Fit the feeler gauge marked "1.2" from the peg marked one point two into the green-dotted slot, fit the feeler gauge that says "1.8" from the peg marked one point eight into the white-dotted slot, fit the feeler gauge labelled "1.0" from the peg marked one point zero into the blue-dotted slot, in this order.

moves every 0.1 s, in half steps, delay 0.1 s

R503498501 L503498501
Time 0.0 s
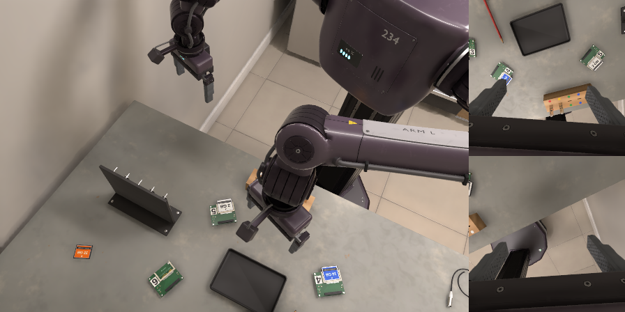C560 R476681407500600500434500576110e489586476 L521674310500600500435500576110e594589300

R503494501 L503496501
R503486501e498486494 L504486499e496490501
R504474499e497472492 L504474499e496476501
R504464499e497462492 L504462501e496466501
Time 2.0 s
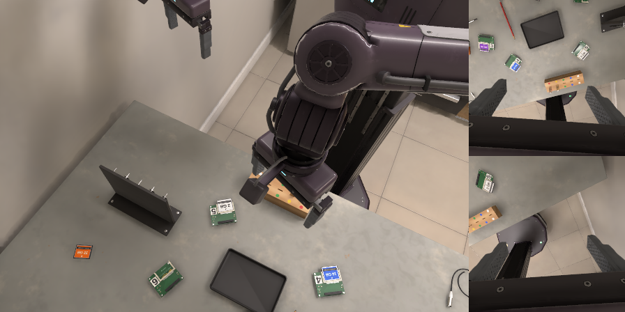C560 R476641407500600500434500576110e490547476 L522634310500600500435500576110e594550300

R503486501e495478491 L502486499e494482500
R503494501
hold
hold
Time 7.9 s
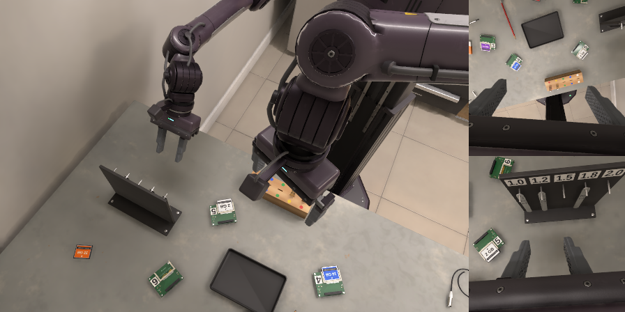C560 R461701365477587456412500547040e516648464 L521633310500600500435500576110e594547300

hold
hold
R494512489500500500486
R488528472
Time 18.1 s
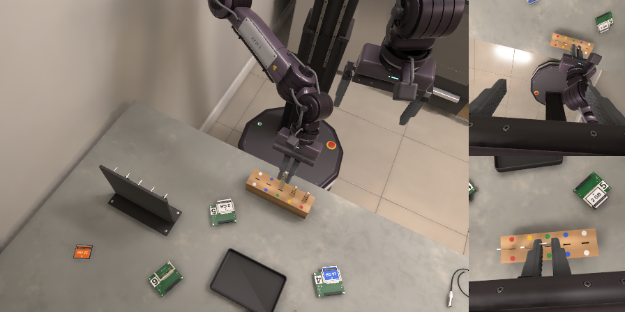C560 R536713355477587456412500547012e499649453 L564633351500600500406500533110e631547379

R499512503
R499510503500500500500
R501508502
R501508504
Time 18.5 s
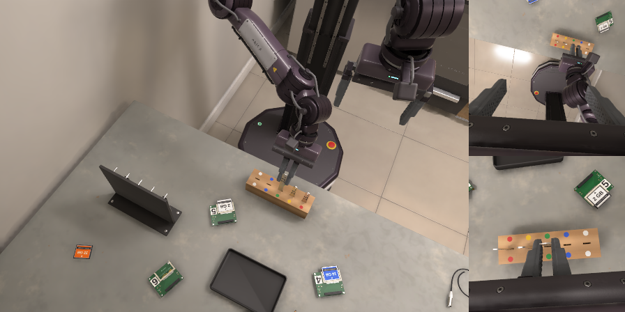C560 R536716355477587456412500547012e499649453 L564633351500600500406500533110e631547379

hold
hold
hold
R499504503
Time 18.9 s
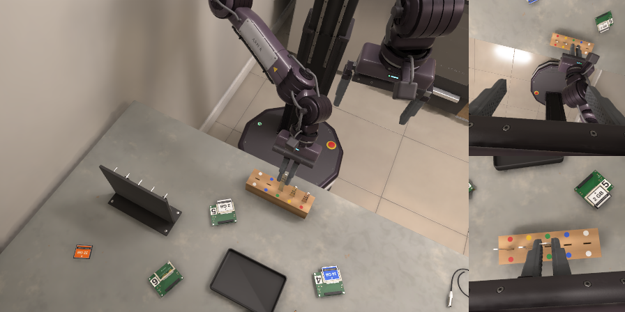C560 R536716355476586455412500547012e499649453 L564633351500600500406500533110e631547379

R499502503
R499496504
R501492504
R501494502
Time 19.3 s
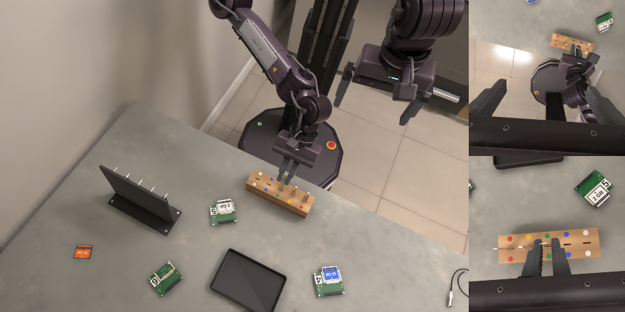C560 R536715355477587456412500547012e499649453 L564633351500600500406500533110e631547379

R499498504
R499502504
R501506502
R501506502
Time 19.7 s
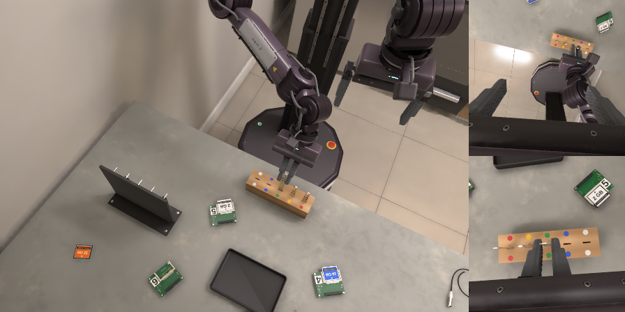C560 R536716355477587456412500547012e499649453 L564633351500600500406500533110e631547380

R501504502
R499502503
R499500503
hold
hold
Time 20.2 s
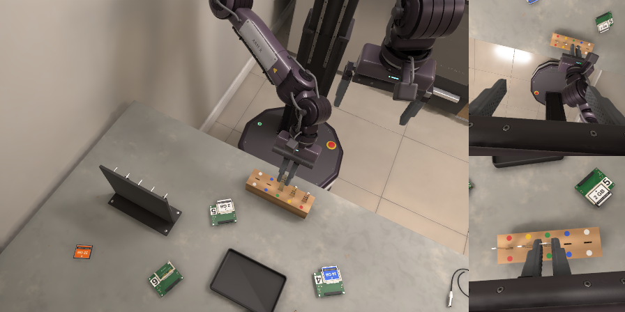C560 R536717355477587456412500547012e499649453 L564633351500600500406500533110e631547379

R501506502
R501514502
R499520503
R499526503
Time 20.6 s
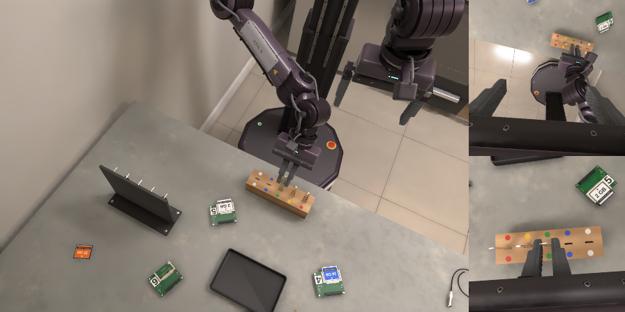C560 R536719355477587456412500547012e500649453 L564633351500600500406500533110e631547379

R499528503
R499524503
R501516504
R501510504
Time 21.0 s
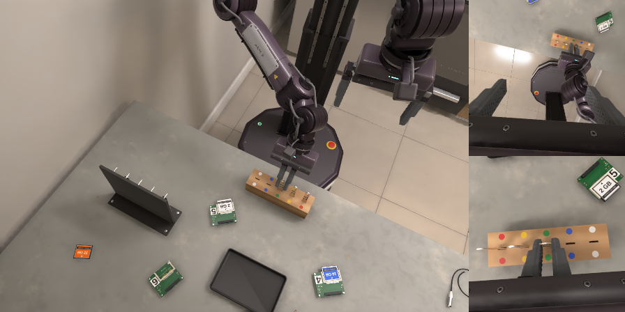C560 R536725355477587456412500547012e502650453 L564633351500600500406500533110e631547379

R499504503
hold
hold
R499502503
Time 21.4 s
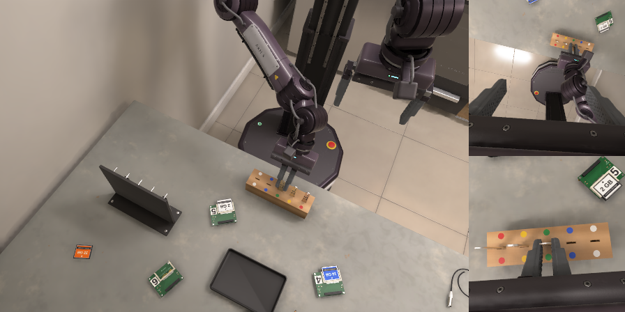C560 R536726355477586456412500547012e502649452 L564633352500600500406500533110e631547379

R499500503500500500510
hold
hold
hold
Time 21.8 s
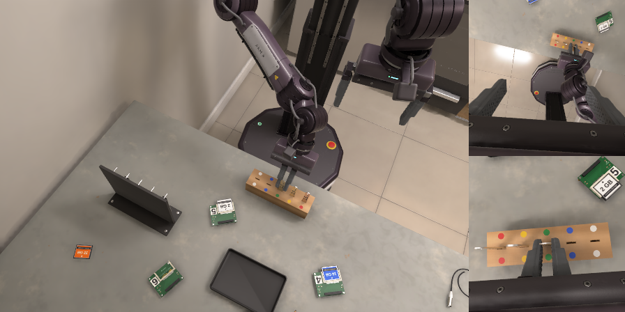C560 R536726355477587456412500547021e502650452 L564633351500600500406500533110e631547379

hold
hold
R499496504
R503492509
R508486516500500500508
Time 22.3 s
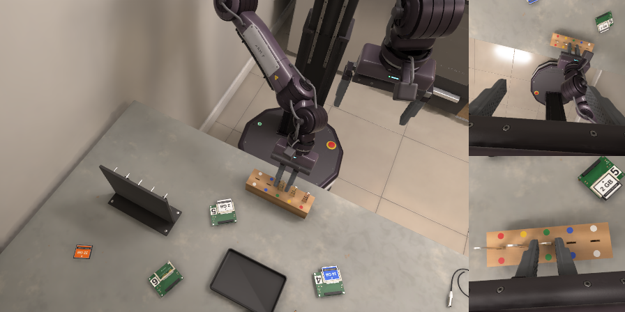C560 R536726355477587456412500547022e502650452 L564633351500600500406500533110e631547379

R512476523
R514466529
R514456533
R509450533
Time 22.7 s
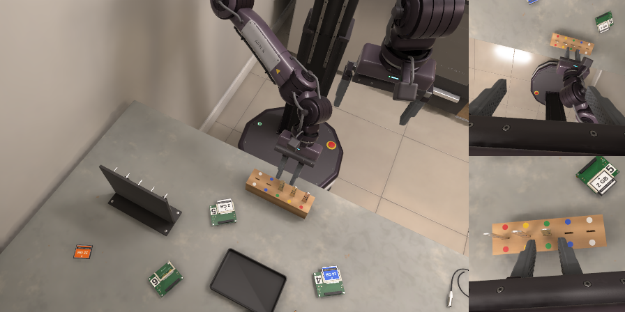C560 R539719361477587456412500547030e498650456 L564633351500600500406500533110e631547380

R490450527
R469456521
R441462514
R419470509e463498540
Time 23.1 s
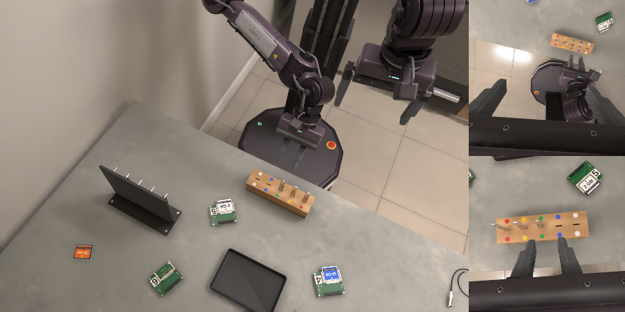C560 R537710366477587456412500547030e493650460 L564633351500600500406500533110e631547379

R405478507e467498545
R400486505
R398494504
R396500504
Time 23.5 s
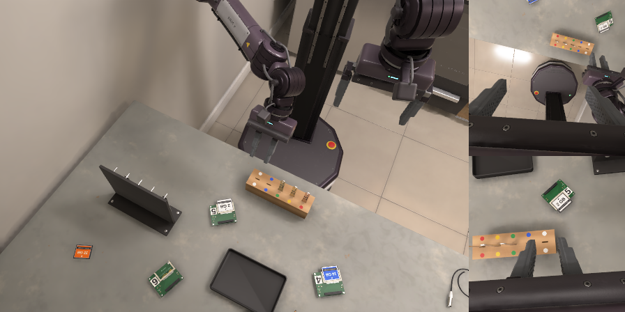C560 R517705367477587456412501547030e486649470 L564633351500600500406500533110e631547379

R395504502
R395504502
R395504502
R396504504e490496508
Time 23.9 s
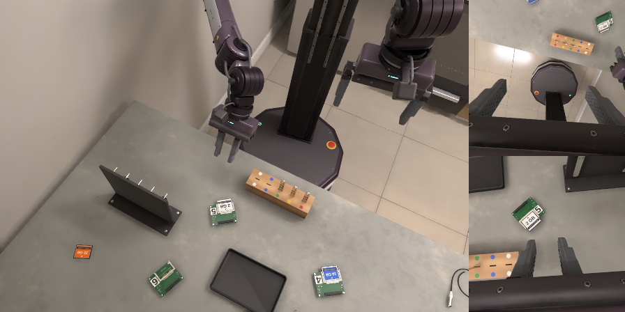C560 R490706367477587456412500547030e485650480 L564633351500600500406500533110e631547379

R396504504
R393504503
R396504504
R398504504
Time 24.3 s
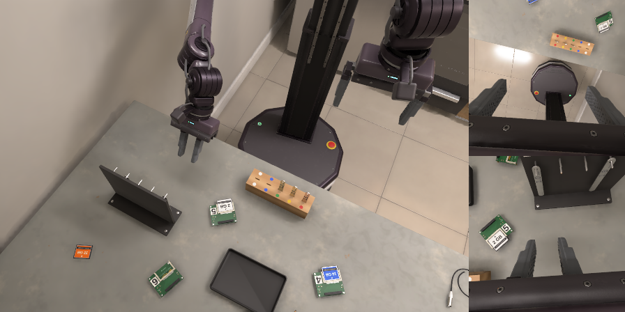C560 R469707367477587456412500547030e482649481 L563633351500600500406500533110e631547380

R401504502
R408502504
R432500504
R460498501
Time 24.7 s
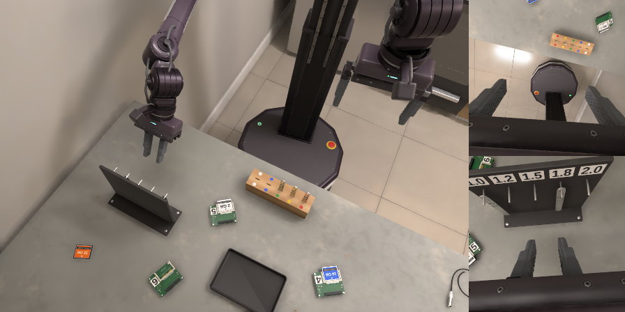C560 R446709368477587456412500547030e478646478 L563633351500600500406500533110e631547380

R484498501
hold
hold
hold
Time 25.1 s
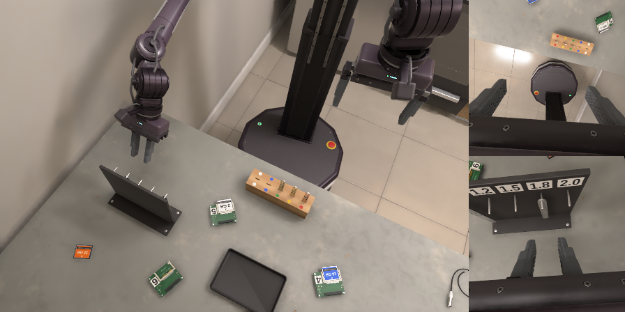C560 R441709368477587456412500547030e477645477 L563633351500600500406500533110e631547380

hold
R501498502
hold
R503496501
hold
R505498502500498500500
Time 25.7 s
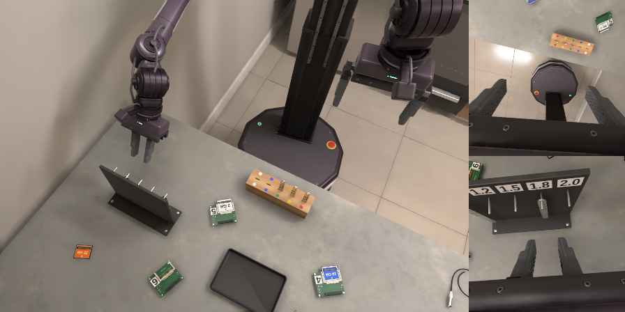C560 R441709368477587456412500547030e477645477 L563633351500600500406500533110e631547380

hold
hold
R494508487500500500496
R486520473
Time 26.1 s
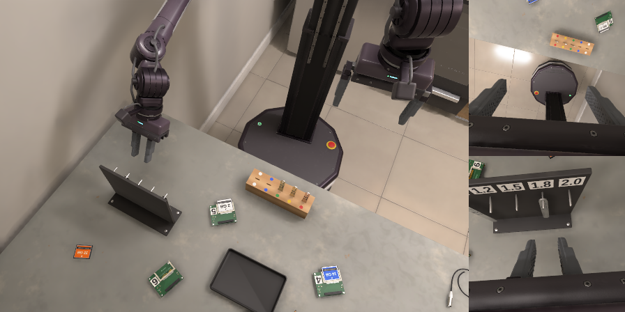C560 R441709368477587455411500546030e477645477 L563633351500600500406500533110e631547380

R482530460
R482534453501500502500
R484524459
R487512469
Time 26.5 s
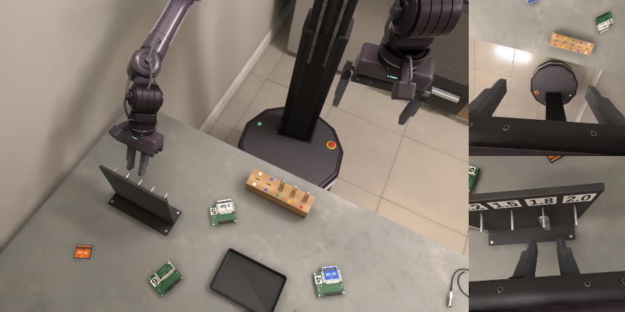C560 R436716358477587456411500546026e477642462 L563633351500600500406500533110e631547380

R489504481
R496500489
hold
hold
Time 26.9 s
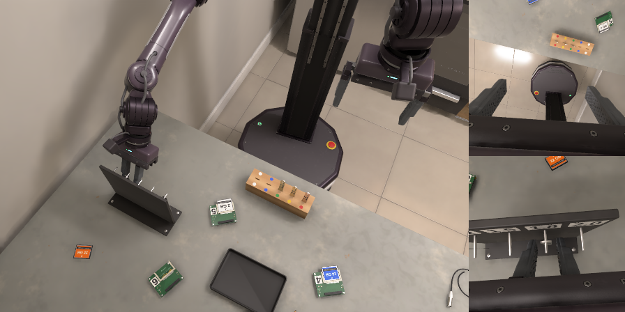C560 R434718354477587456411500546026e477641457 L563633351500600500406500533110e631547380

R501498502500500500474
hold
hold
R503496503
